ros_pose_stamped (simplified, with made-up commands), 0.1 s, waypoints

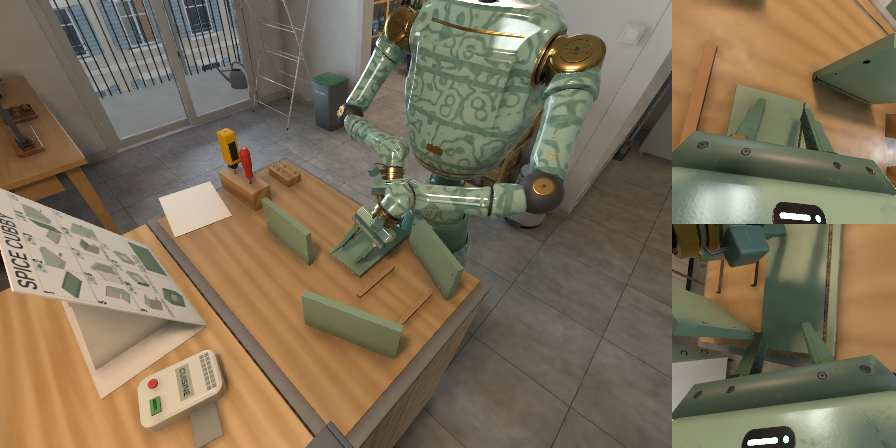R 384 34 52, 52 45 -72, 30 -89 -34, 50. L 554 43 50, 59 -27 -76, 0 -94 33, 50. Base. Camera 981 451 704, -49 -54 -68, -73 68 -1
right_pose: {position: {x: 0.3837, y: 0.0336, z: 0.0525}, orientation: {x: -0.924, y: -0.091, z: -0.302, w: 0.215}}
right_gripper: {position: 0.0500}
left_pose: {position: {x: 0.5538, y: 0.0433, z: 0.0500}, orientation: {x: 0.936, y: 0.053, z: 0.308, w: 0.159}}
left_gripper: {position: 0.0498}
base: {forward: 0.0000, left: 0.0000, turn_left: 0.000}

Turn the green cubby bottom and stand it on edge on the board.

right_pose: {position: {x: 0.3844, y: 0.0329, z: 0.0492}, orientation: {x: -0.924, y: -0.091, z: -0.304, w: 0.215}}
left_pose: {position: {x: 0.5541, y: 0.0433, z: 0.0458}, orientation: {x: 0.937, y: 0.057, z: 0.306, w: 0.160}}
left_gripper: {position: 0.0499}
base: {forward: 0.0001, left: 0.0000, turn_left: -0.001}
